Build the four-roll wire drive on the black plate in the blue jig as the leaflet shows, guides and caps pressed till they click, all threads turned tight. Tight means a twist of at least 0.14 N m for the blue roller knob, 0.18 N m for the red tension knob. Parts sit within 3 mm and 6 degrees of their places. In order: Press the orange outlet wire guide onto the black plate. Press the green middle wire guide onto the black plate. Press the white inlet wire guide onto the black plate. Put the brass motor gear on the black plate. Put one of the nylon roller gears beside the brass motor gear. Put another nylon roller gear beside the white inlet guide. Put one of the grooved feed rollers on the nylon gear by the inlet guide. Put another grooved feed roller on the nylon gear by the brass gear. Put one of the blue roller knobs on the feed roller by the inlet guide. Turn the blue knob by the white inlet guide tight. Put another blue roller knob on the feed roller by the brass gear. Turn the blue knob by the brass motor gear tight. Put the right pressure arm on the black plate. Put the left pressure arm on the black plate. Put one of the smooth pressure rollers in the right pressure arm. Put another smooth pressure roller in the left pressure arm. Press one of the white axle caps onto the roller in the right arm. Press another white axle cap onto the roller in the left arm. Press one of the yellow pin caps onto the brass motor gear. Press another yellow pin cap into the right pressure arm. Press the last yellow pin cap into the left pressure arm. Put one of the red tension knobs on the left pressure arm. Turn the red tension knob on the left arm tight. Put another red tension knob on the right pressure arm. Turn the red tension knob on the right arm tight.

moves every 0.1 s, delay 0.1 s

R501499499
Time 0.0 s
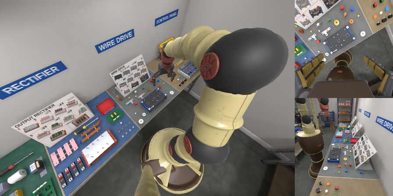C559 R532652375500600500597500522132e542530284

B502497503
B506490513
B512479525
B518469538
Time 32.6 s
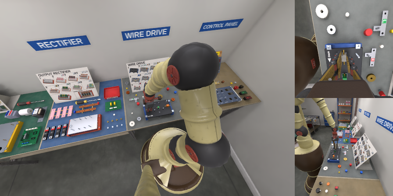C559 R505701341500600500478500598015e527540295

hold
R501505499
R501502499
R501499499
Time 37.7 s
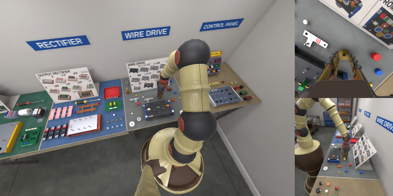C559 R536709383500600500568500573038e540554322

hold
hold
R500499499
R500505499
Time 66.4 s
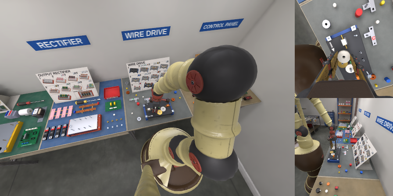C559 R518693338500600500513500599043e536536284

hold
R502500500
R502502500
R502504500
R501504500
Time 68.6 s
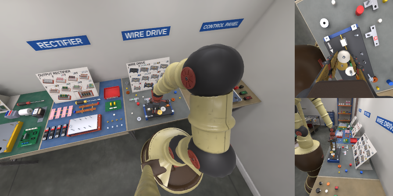C559 R518697338500600500513500599043e535538288

R501501499
R501501499
R501502499
R501504499
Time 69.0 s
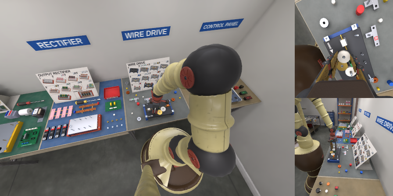C559 R518698338500600500513500599043e535538289

R501504499
R501504500
R501503500
R501504499
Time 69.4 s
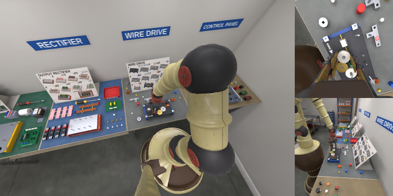C559 R518701338500600500513500599043e534539291

R501504499
R501503499
hold
R501499499
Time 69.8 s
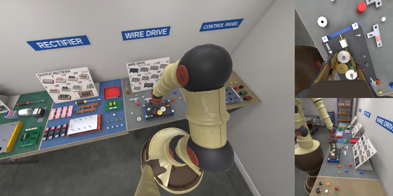C559 R518702338500600500513500599043e533540292

hold
hold
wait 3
R501499499500500500510
R501499499500500500507
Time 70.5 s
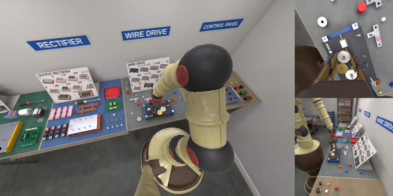C559 R518702338500600500513500599043e533540292

hold
hold
hold
hold
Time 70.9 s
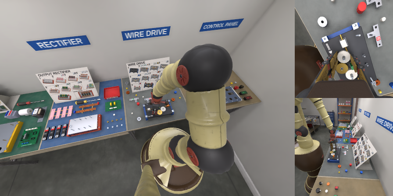C559 R518702338500600500513500599049e533540292

R500493499
R498482498
R490475494
R477475489
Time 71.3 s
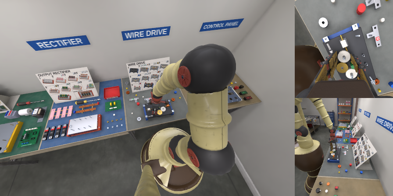C559 R518699338500600500513500599050e534538289

R465482483
R456490480
R454501478
R454510479
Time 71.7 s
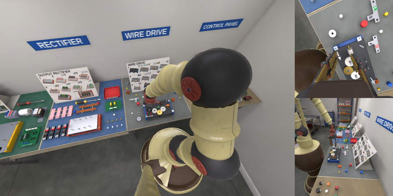C559 R504692332501600501513499599050e532535281

R460518481
R468524485
R479526489
R488525494
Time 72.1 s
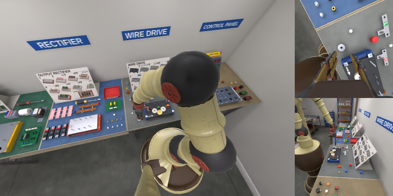C559 R487699325501600500513499599050e522539285

R495520496
R498513498
R501506498
R501502499
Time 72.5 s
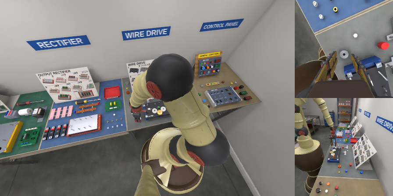C559 R484708323501600500513500599050e515544290

hold
hold
hold
R501506500
